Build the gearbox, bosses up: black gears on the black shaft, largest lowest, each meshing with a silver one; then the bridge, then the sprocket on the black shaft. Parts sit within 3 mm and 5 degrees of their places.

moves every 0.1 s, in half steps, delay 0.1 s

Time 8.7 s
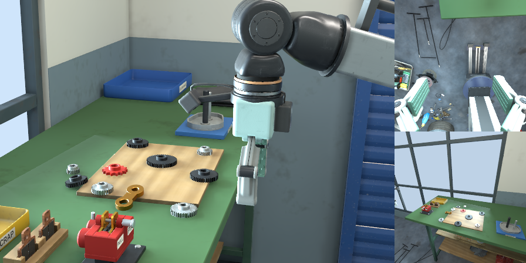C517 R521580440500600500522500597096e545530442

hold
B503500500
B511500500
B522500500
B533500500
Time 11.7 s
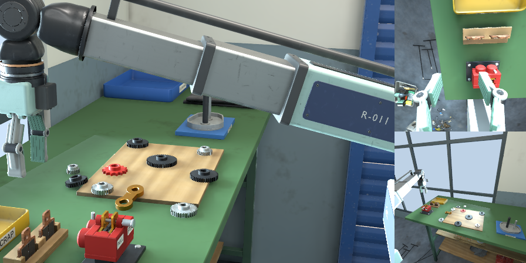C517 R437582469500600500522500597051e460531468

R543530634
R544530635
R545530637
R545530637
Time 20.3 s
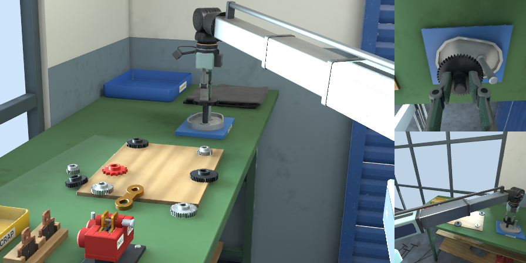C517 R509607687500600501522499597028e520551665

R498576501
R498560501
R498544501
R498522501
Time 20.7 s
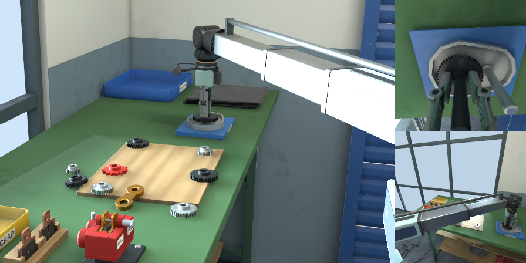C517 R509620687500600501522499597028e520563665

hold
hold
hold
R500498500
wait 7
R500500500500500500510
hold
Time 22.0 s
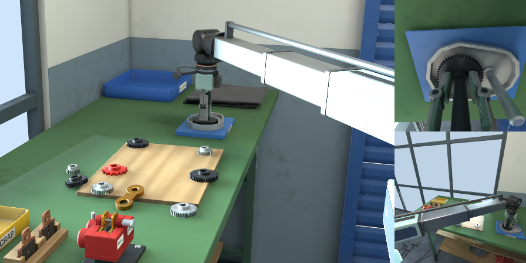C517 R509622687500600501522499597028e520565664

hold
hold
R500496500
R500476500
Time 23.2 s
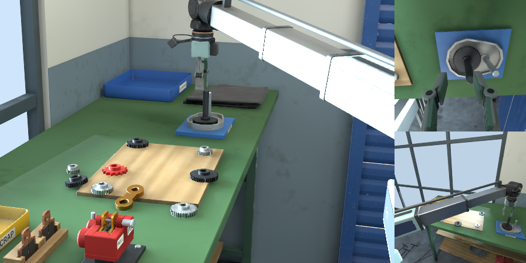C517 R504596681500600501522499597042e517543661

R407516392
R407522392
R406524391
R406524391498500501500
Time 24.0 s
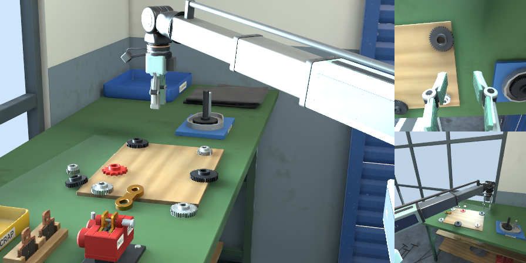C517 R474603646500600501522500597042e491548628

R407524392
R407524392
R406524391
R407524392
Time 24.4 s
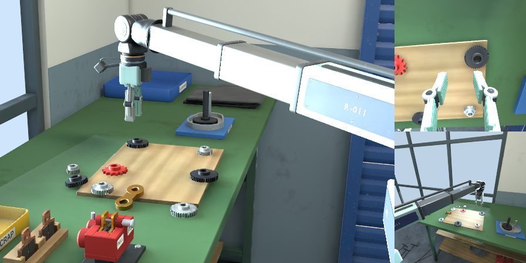C517 R458607628500600501522500597042e478552612

R407524392
R407524392
R409524391
R411524394
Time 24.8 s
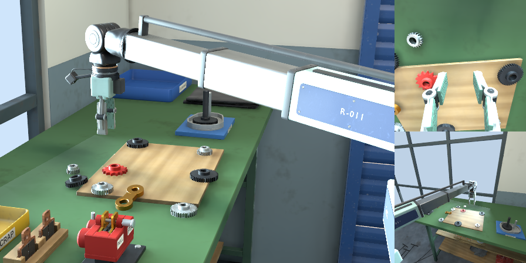C517 R443611610500600500522500597042e464555596

R417522402
R431518420
R449512441
R472508466
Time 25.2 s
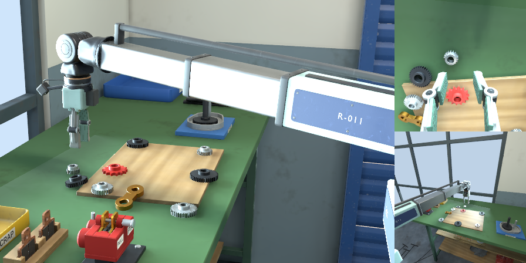C517 R429614594500600501522499597042e451558582

hold
hold
hold
R500502500
R498514501
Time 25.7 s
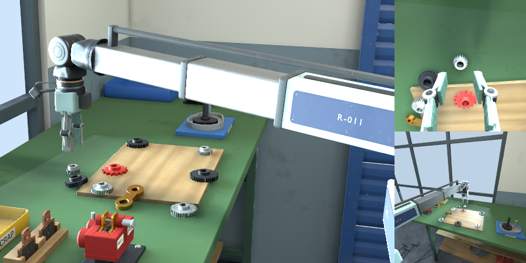C517 R427615591500600500522500597042e448559578

R498532501
R497552502
R497562502
R498558501500500503500
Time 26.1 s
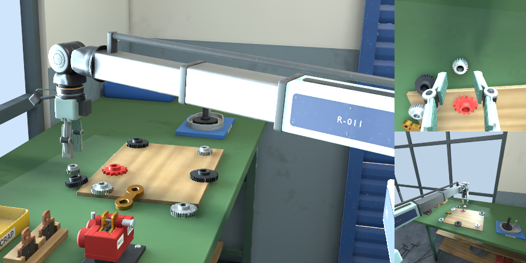C517 R427620592500600500522500597042e448563578

R500546500
R500528500
hold
hold
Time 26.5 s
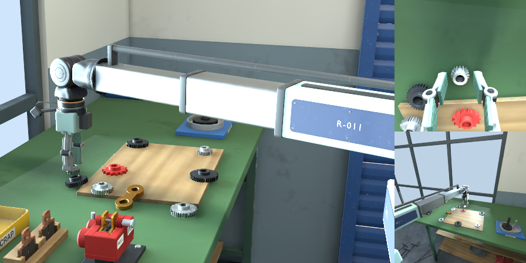C517 R426628592499600500522500597042e448570578

hold
hold
R500500500502500499472
hold
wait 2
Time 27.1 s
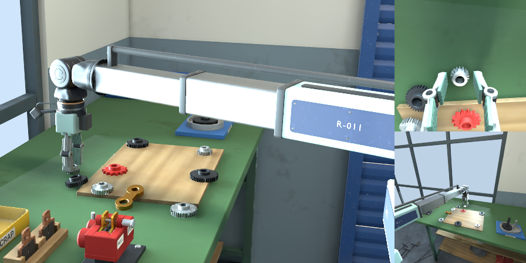C517 R426628592499600501522500597038e448571578

hold
hold
R500488500
R500466500
R507438510
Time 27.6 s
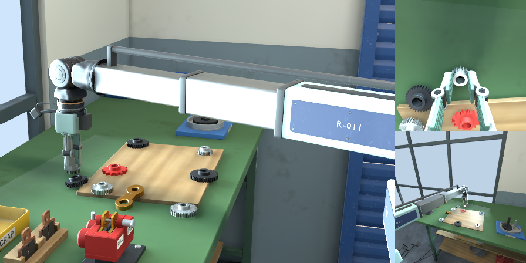C517 R426628592499600501522500597023e448571578

R521412527
R540404552498502501500
R560414575
R572432591
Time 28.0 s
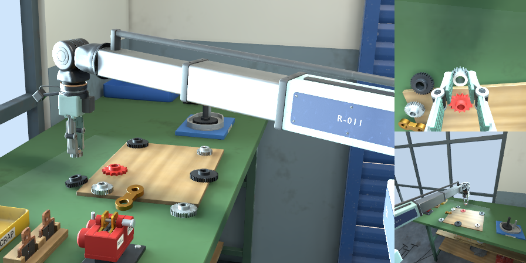C517 R429616595499600501523500597023e451560581

R581450602499502498500
R585462606
R587472610502504499500
R588476611
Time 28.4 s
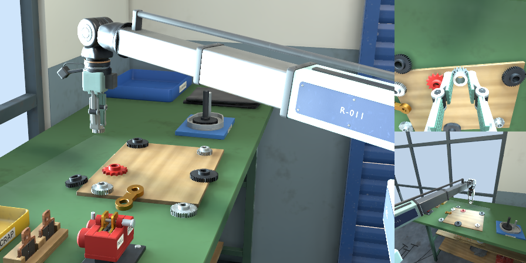C517 R442606611499600499524501597023e462551596

R588478611502504499500
R588478611
R588478611
R590478610500504500500
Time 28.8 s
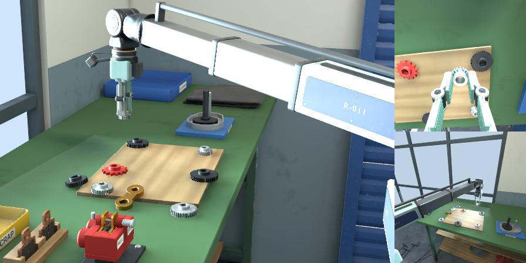C517 R456602630499600500526500597023e474548612

R590480610
R588480611500504500500
R588480611
R588478611502504499500
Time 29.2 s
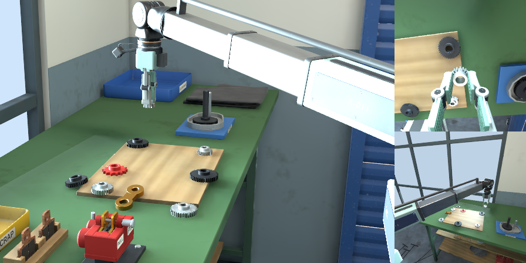C517 R471598648499600500527501596023e487545629

R588480611
R588482611
R588484611499502498500
R588486611499502498500
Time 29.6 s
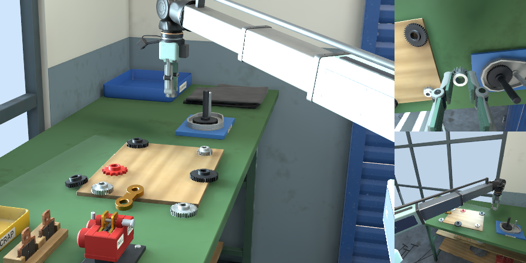C517 R486595667499600500529500596023e500542646

R590490613
R588494611502502499500
R585498606502502499500
R575500594
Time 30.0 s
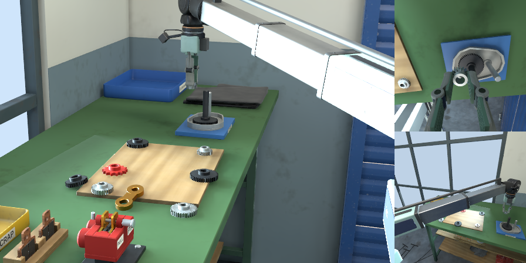C517 R501593685500600499530501595023e512540664

R560502575500502500500
R541504549
hold
hold
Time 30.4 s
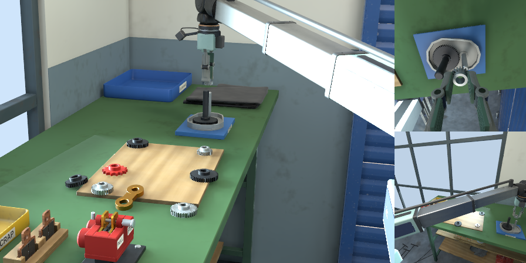C517 R511593699500600500531501595023e522540676

hold
hold
R501512502
R501524502502500499500
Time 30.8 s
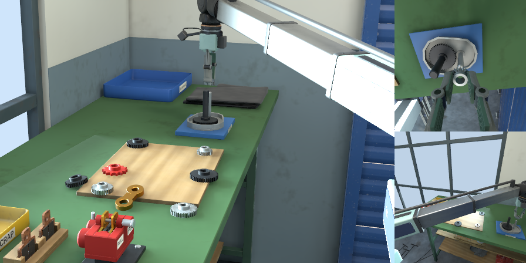C517 R512594700500600500531500595023e522540677

R501532502
R501532502
R500528500
R500528500
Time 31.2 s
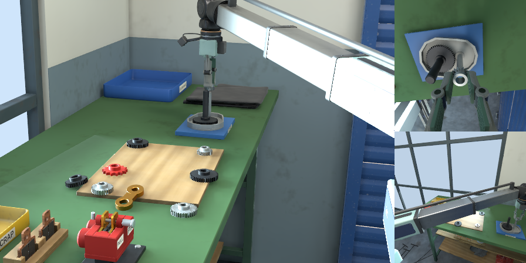C517 R513599700500600500531499595023e522544677

R500530500
R500538500
R501556502
R501572502
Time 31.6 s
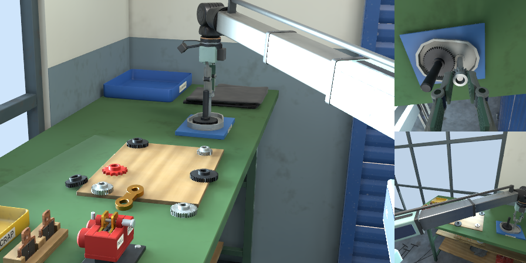C517 R513604700500600500531500595023e522549677

R501582502
R501578502
R501564502
R501546502
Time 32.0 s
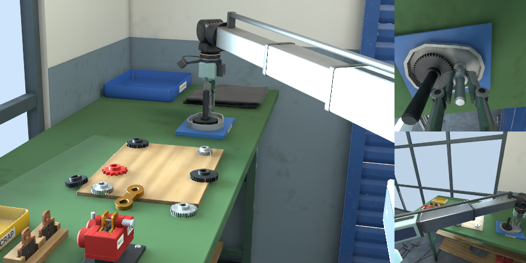C517 R513617700500600500531500595023e522560677

R501526502
hold
hold
hold
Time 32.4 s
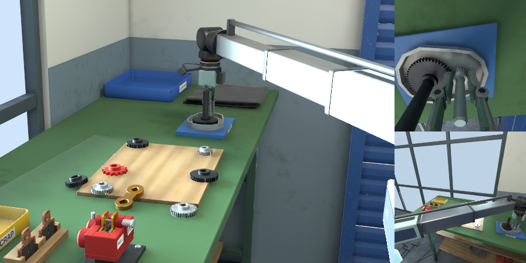C517 R513621700500600500531500595023e522565677

R501502502500500500511
hold
hold
hold
R499488498
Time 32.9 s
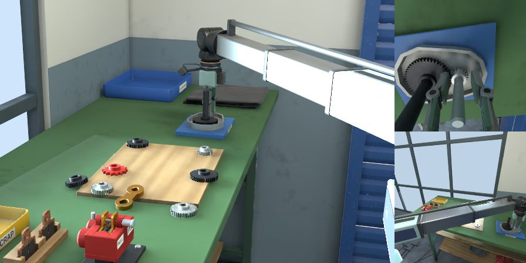C517 R513622701500600500531500595035e523565677

R499468498
R499438498
R500408500
R499386496
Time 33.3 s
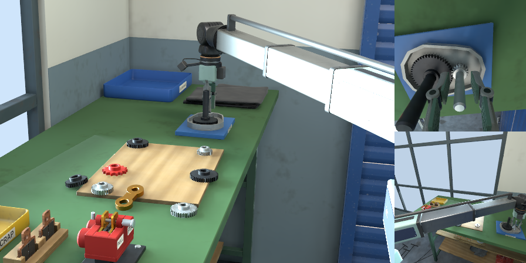C517 R513616700500600500531500595035e523562677

R501376484
R499398456500500500512
R495440418
R493480386
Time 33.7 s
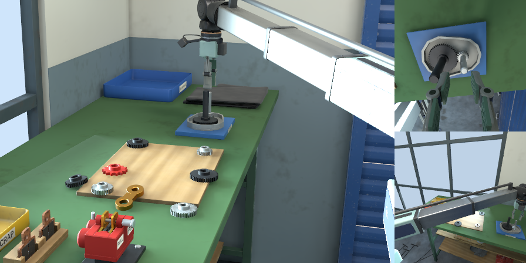C517 R513597696500600501531499595035e523545675

R493506369
R495516365
R495520365
R493522364
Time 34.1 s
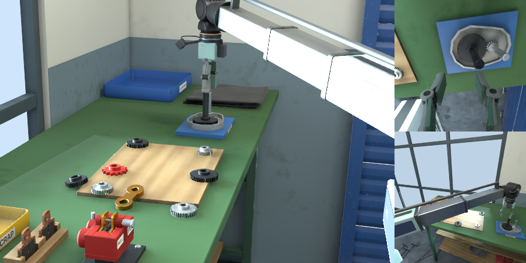C517 R512597675500600501531499595047e522543656

R493524364
R495524365
R492524365
R493524366
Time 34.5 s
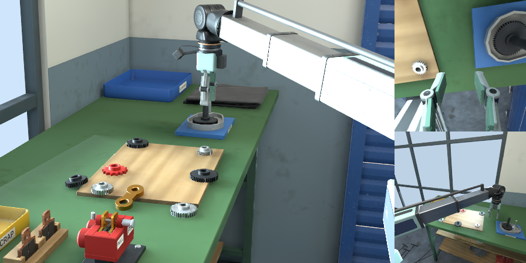C517 R510601653500600501531499595047e523547634

R493524364
R495524365
R493524364
R495524365
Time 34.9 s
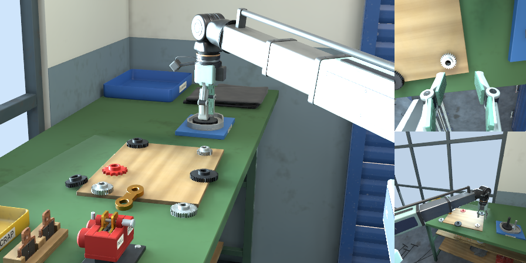C517 R509605630500600501531499595047e523551612

R495524365
R495524365
R495524365
R493522366
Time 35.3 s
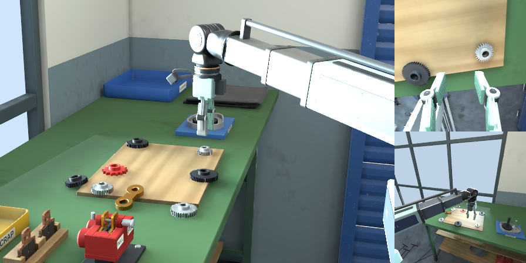C517 R508609608500600501531499595047e523555591

R495522372
R495518388498500501500
R496516412
R496510442
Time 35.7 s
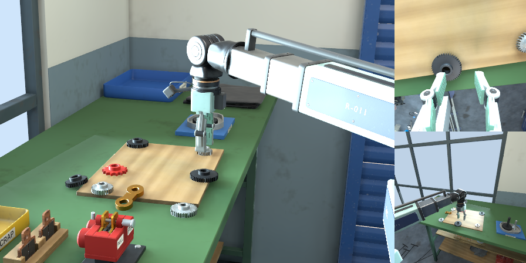C517 R507613587500600501531499595047e524558571

R500506470
R499502488
hold
hold
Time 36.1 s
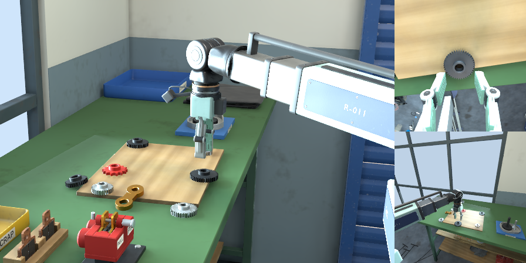C517 R507614582500600500531500595047e525559564

hold
R502514499
R503530498
R503548498
R502556496
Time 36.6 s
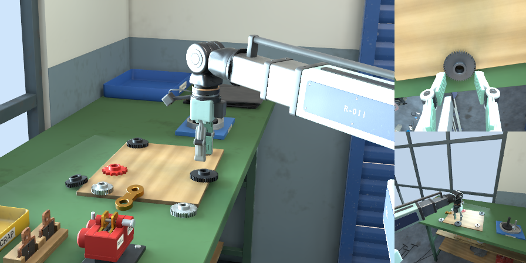C517 R507617582500600500531500595047e525561564

R500552497
R500542497
R500524500
hold
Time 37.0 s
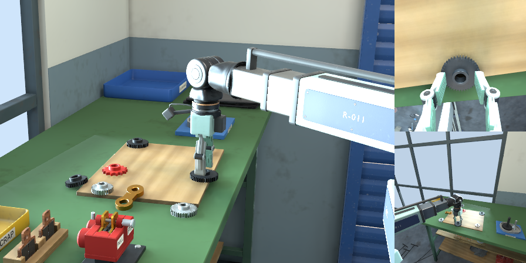C517 R507625581500600500531500595047e525568563

hold
hold
R500500500500500500472
hold
hold
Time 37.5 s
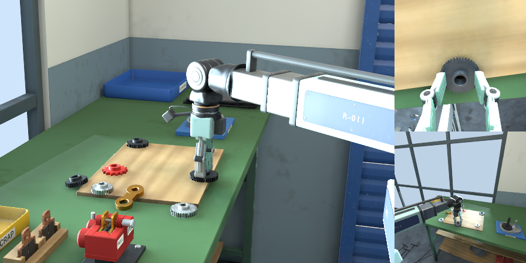C517 R507626581500600500531500595046e525569563

hold
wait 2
R500496500
R501478502
R501452504
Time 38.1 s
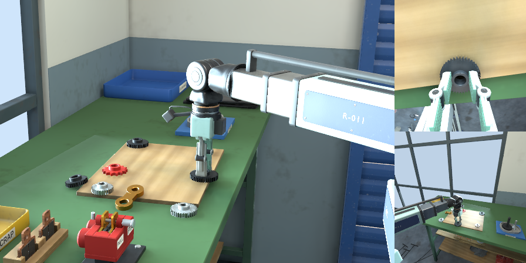C517 R507625581500600500531500595028e525569563

R501422527
R500406553
R502406587
R503418612
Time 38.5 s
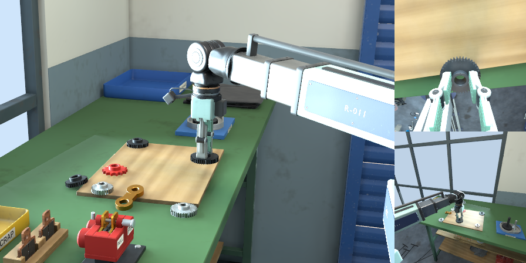C517 R507613586500600500531500595028e525561567

R505436630
R503452639
R503462642
R504466643
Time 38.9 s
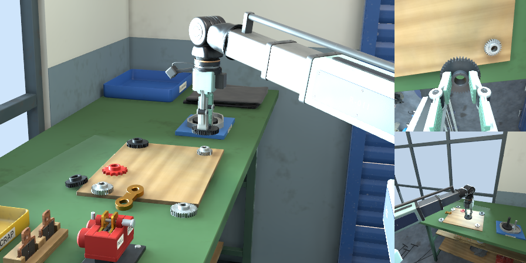C517 R508603607500600500531500595028e524550585

R503470644
R504470646
R503472644
R504472646
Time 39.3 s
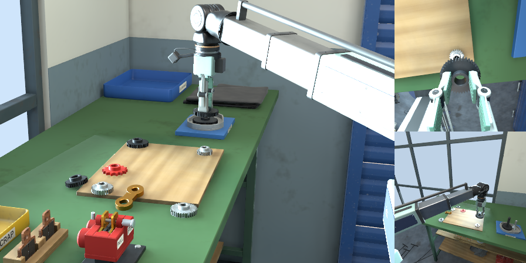C517 R508598632500600500531500595028e522545608

R503476644
R504478646
R504482646
R504484646
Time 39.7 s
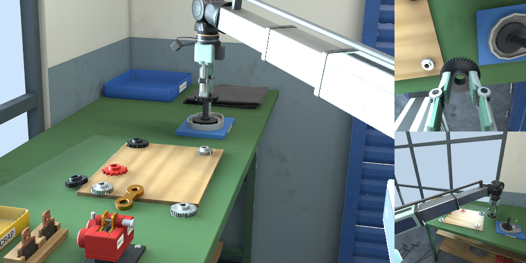C517 R509594656500600500531500595028e521542631

R503490642
R503494634
R503500612
R504502583
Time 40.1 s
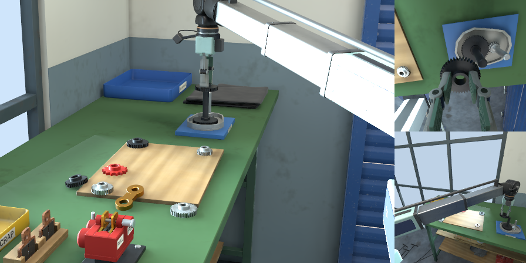C517 R509593679500600500531500595028e521540654

R502502549
hold
hold
hold
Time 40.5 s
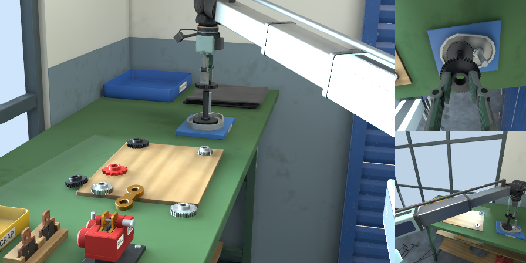C517 R510593688500600500531500595028e521540665

hold
R499506498
R499514498499500498500
R497520500
R497522500
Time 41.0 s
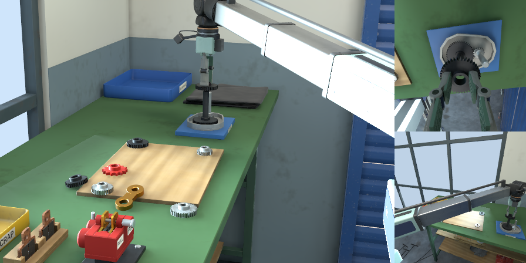C517 R510595687500600500531500595028e520541665

R499528498
R500536500
R500554500
R500570500
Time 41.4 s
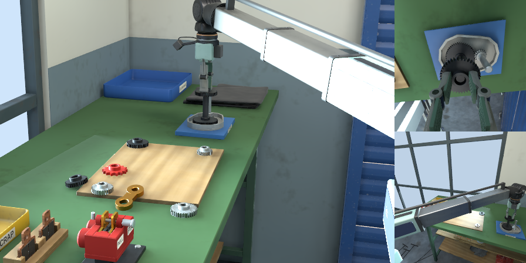C517 R510600687501600500531500595028e520545665

R500578500
R500576500
R500562500
R502544499
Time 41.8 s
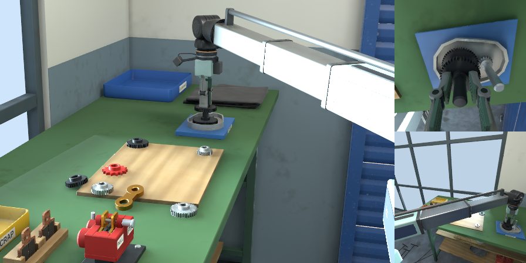C517 R509613687501600499531500595028e520556665

R502524499
hold
R500500500
hold
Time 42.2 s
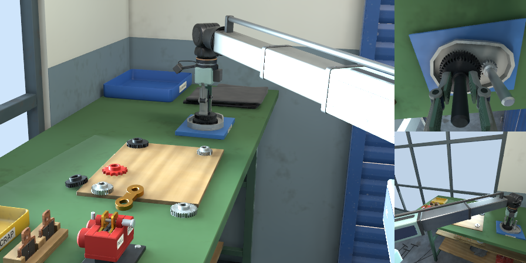C517 R510617687501600500531500595028e520561665

hold
R500500500500500500510
hold
hold
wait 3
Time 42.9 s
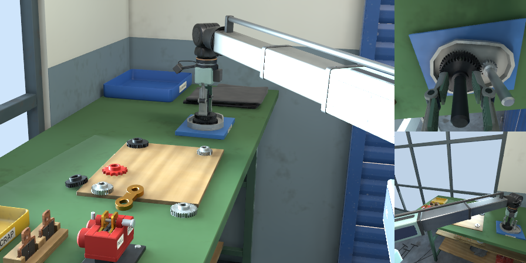C517 R510617687501600500531500595038e520561665

R500490500
R500472500
R500442500
R500412500
R499398488
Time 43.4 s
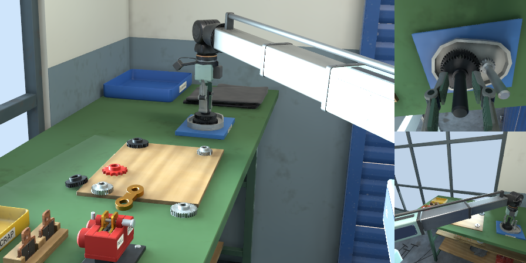C517 R510613687501600500531500595038e520558665

R499398466
R497428434500500500504
R497468404
R495508385
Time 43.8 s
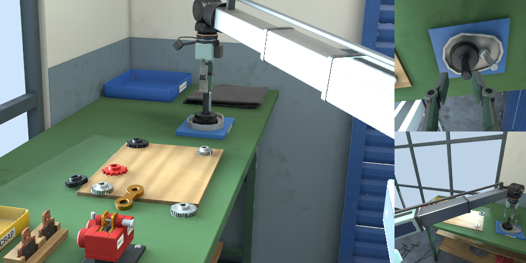C517 R509597683501600500531500595038e520544661

R495530375
R496542374501500502500
R495546375
R496550377
